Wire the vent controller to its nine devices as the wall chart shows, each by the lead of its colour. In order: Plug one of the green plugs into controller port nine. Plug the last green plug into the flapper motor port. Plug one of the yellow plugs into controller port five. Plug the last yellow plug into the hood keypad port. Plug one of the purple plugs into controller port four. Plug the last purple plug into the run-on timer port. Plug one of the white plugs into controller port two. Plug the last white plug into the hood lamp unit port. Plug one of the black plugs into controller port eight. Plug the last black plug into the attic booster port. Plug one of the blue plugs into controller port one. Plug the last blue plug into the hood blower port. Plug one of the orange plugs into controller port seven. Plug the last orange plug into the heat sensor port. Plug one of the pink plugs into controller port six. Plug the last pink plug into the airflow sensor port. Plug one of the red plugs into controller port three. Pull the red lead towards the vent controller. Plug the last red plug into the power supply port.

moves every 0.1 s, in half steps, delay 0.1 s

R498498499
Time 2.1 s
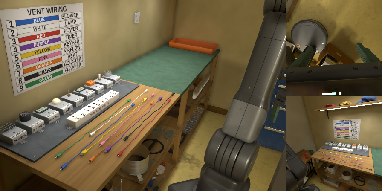C525 R653621466500600500594500534110e595507420

B502498503
B506493509
B512486519
B518478529
B524472538
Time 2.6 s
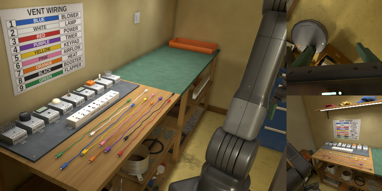C525 R652621476500600500592500538110e596507427

B529466546
B534461553
B538456560
B542453565
B545451569
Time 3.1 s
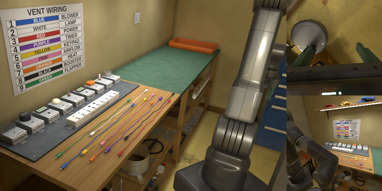C525 R643621514500600500583500556110e598507455

B547449571
B548448573
B548448573
B547449572
B545450569
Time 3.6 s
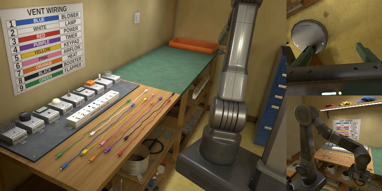C525 R618621561500600500565500576110e591507492

B542453565
R499500497 B538457559
B534462553
B529467546
B524473538
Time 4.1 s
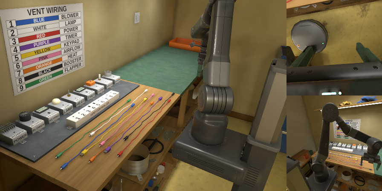C525 R591621592500600500547500588110e579507519

B518479529
B512485519
B505493509
hold
hold
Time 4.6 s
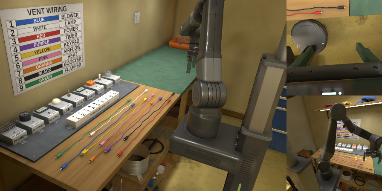C525 R581621600500600500542500591110e574507526

hold
hold
R490502489498502499460
R474504474496506498460
R453506453493512497460
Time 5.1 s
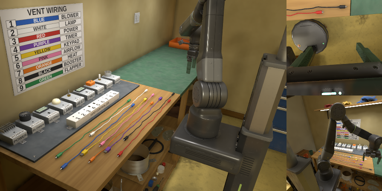C525 R579622598501600498544501590104e574507525

R436508437489518495460
R425512426486520496460
R423514423485520495460
R421514422485522495466
R419514421485522495500
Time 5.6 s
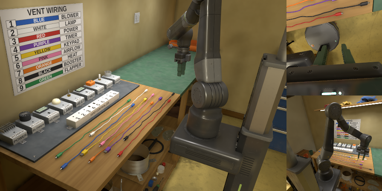C525 R560625580504599486559509580023e567505519

R420514419485522495500
R419512421485522495500
R419512421485520495500
R419514421485520495500
R419514421484522497500
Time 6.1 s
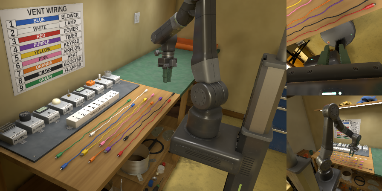C525 R538629559505596472574515566023e559505515

R419512421484522497500
R419512421485522495500
R418512423485522495500
R416512422484522497500
R416512422484522497500
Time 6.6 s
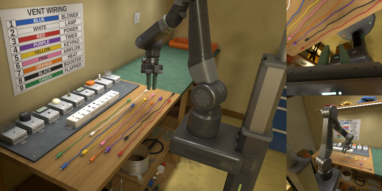C525 R514633537502590458587519545023e549507513

R416512422485522495500
R418512423485522495500
R418512423484522497500
R418512423484522497500
R417514425486522498500
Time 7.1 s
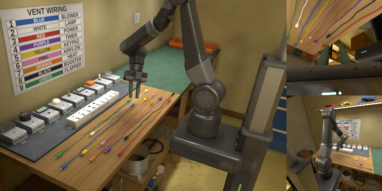C525 R495636519498585447594519527023e537511511

R418514427486524496500
R422516429485524495500
R424520430484522497500
R425522432484522497500
R428524436484522497500
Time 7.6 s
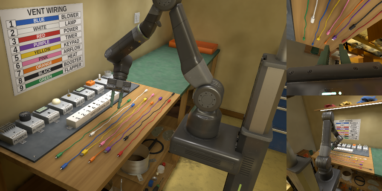C525 R474641500490577437598517505023e524517508

R431526439484522497500
R432528442486522496500
R434528441486522496500
R433530443485522495500
R433530443484522497500
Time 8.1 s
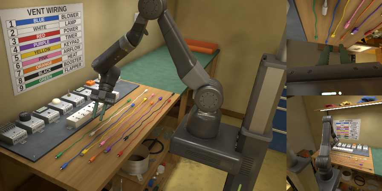C525 R454650482480568430598510482023e510527505

R433530443484524497500
R433530443486524496500
R433530444486522496500
R436528446486520496500
R440526452486520496500
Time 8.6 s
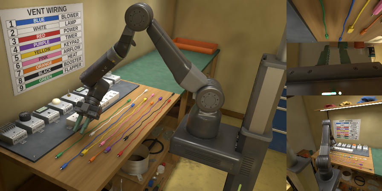C525 R436658467469560427593502462023e498537499

R454520465489516500500
R470512478493512501500
R487504490
R496500498
R499498502500500500500
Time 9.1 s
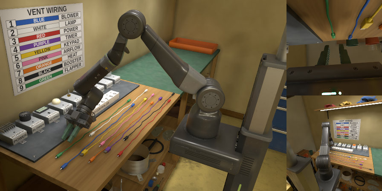C525 R431661463464557426590500456023e494542497

R501498503
hold
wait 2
R502496501
R504496502
hold
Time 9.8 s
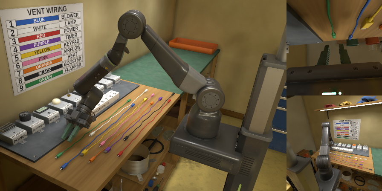C525 R431660463464557426590500456023e494542497

hold
hold
R499502493
R496508485
R489518475
R484524467
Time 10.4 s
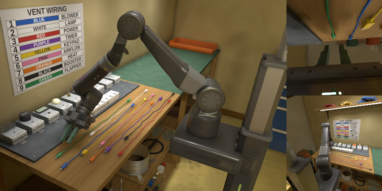C525 R429662460464557427590500456023e493544496

R485526465
R487524470
R492524479
R497522488
R498518495
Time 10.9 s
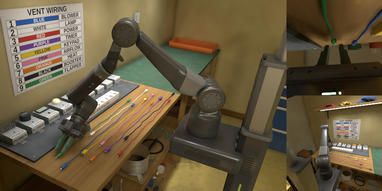C525 R426670453464557426590500456023e488550491

R501512498
hold
hold
R502498501500500500477
hold
hold
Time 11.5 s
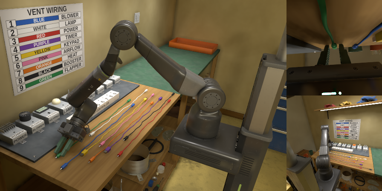C525 R425671453464557426590500456023e487552491

hold
hold
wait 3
R502488501
R503478503
R506460511503500499500
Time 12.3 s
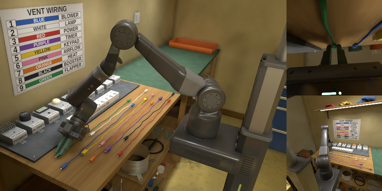C525 R425669453464557427590500456012e488550491

R510446522509500495500
R515436541517500492500
R521434557521502487500
R525436572526502485500
R530442581529502484500
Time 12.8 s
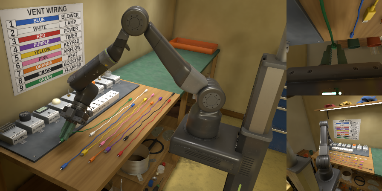C525 R430652467470573438589499455012e500534492

R536450588531502483500
R540458594531504483500
R540464598532504481500
R538470602532502481500
R539476605532502481500
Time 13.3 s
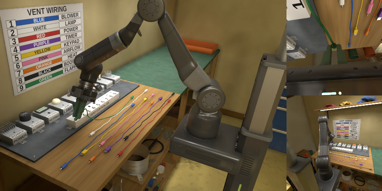C525 R439643489481589459588497452012e513523494

R539480606534502482500
R540486609534502482500
R540490609532502481500
R539492611532504481500
R539492611534504482500
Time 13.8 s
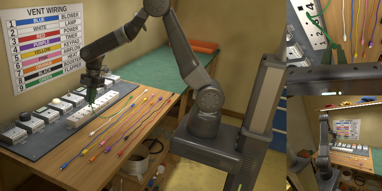C525 R449639518496599486586497449012e517520498

R541492612535502480500
R542492610533502479500
R539492611532502481500
R537492610531502483500
R534496607531502483500
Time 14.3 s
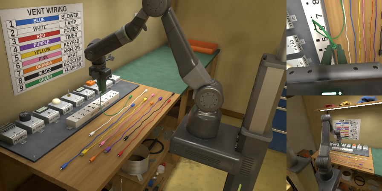C525 R459637547512598515585498447012e516522504

R529502604531502483500
R523508602530502482500
R518512598529502484500
R512518593526502485500
R508524586523502486500
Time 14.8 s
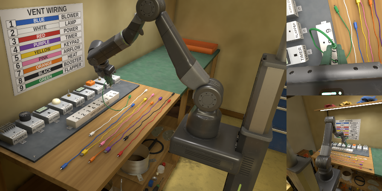C525 R465639573527589538583499444012e510529513

R501532572520500489500
R497538557516500494500
R493540536511500496500
R491540520
R492530509
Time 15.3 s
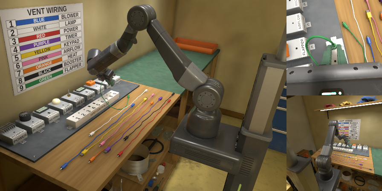C525 R463650587533582548583500444012e502540520

R496520505
R499510502
hold
hold
hold
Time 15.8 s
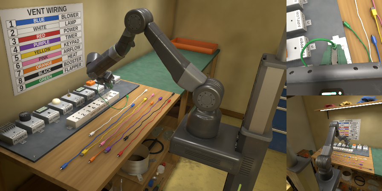C525 R463652587532582548583500444012e500542521

hold
R501498498
R500498496
hold
hold
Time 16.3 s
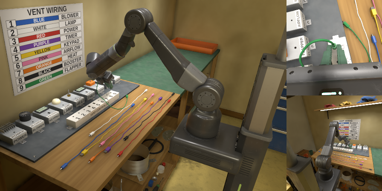C525 R462652587532582548583500444012e500542521

hold
R504508502501500498500
R504518502
R503518499
R503512499
R503510499
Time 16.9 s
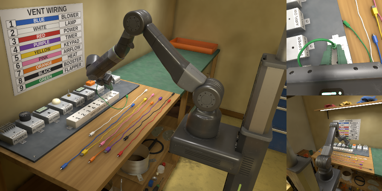C525 R463655587533581548583500444012e499544522

R503510499
R501510498
R503514499
R503518499
R503520499
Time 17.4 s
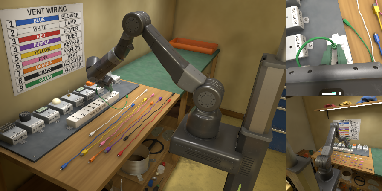C525 R463657587533581549583500444012e498546522

R503524499
R503524499
R503522499
R503520499
R504514502
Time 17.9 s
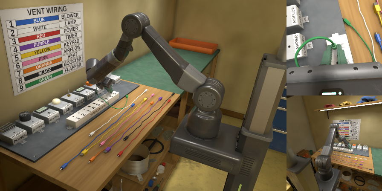C525 R463658587534580550583500444012e497547522

R504506502
R504502502
R504498502
hold
hold
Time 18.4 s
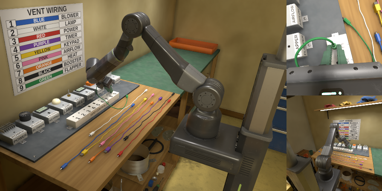C525 R463658587533581548583500444012e497547522

hold
R503500499500500500511
hold
hold
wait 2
R502500501
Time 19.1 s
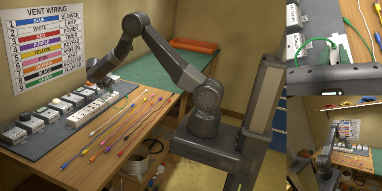C525 R463659587533581548583500444023e497547522

hold
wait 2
R497488492
R493474486
R483454473
R478438464
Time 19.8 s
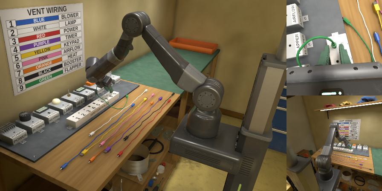C525 R462655585533581548583499444023e498544520

R476424459499498497500
R478418460496494494500
R488418467494488489500
R498422475492482483500
R509438484489478480500
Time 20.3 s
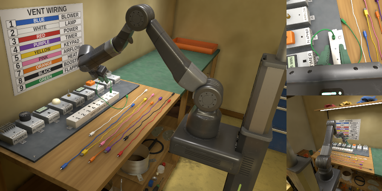C525 R456633575535581548587491451023e503535512

R515456491486476477500
R522474501486474477500
R528488506486472477500
R531494509487472475500
R531496509487474475500
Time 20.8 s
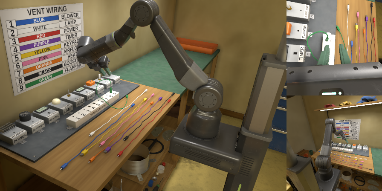C525 R461627575540579547591469474023e507532511

R532500507486474477500
R532498507486472477500
R534498508487472475500
R533498510487474475500
R531498509486474477500
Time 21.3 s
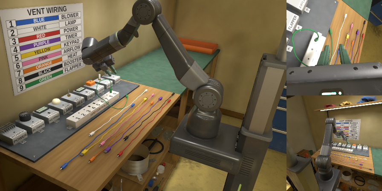C525 R469627577546575548585447502023e508530513

R529498508486472477500
R529498508486472477500
R529502508487472475500
R527506508487474475500
R524510506486474477500
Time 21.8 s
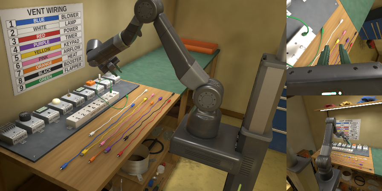C525 R476627580549571551567432530023e510529514

R521512507486472477500
R521514507486472477500
R519518506486474477500
R519520506487472475500
R517522505487472475500
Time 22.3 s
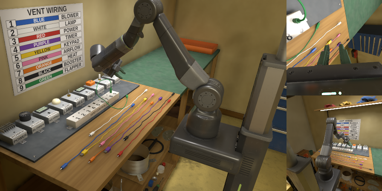C525 R481631582551566554541425553023e509531515

R518522504486472477500
R518522504486474477500
R517522505486472477500
R515522505486472477500
R515522505486472477500
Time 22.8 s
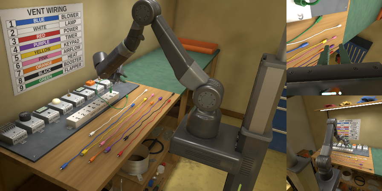C525 R486637583551562559508428569023e507533517

R517522505487472475500
R516522507486474477500
R515522506486474477500
R513522506486472477500
R510522502486472477500
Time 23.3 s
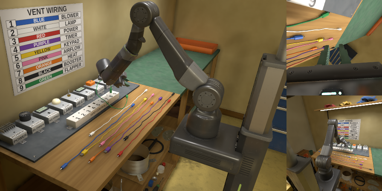C525 R489644585549559564474440575023e505536519

R508522501486472477500
R506524501486472477500
R505522502486472477500
R504522502486474477500
R504522502487474475500
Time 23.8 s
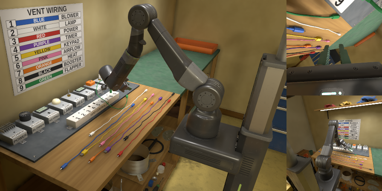C525 R491650586545557568444459572023e503539521

R504522502487472475500
R504522502486472477500
R504522500486472477500
R502524501486472477500
R502524501487474479500
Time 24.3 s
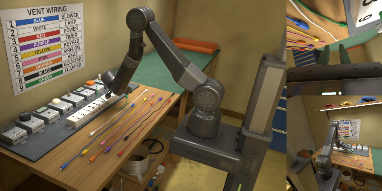C525 R491656586540556572420483558023e501542523

R504520502487476479500
R504514500491482485500
R503508499495488491500
R501504498498494495500
hold
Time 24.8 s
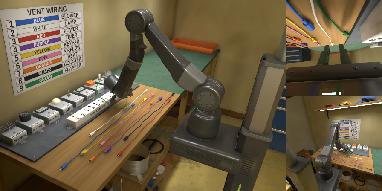C525 R492661586536557574410499544023e501544524

hold
hold
R501502507500492504500
R499504517501484507500
R497508527502474510500
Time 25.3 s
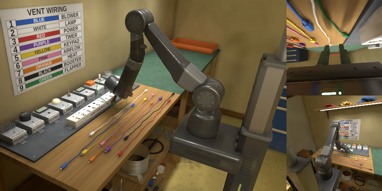C525 R491662589528557577407497537023e502543526

R494510534501466513500
R493512536502464516500
R494512534502462516500
R492514534502462516500
R493514532503464514500
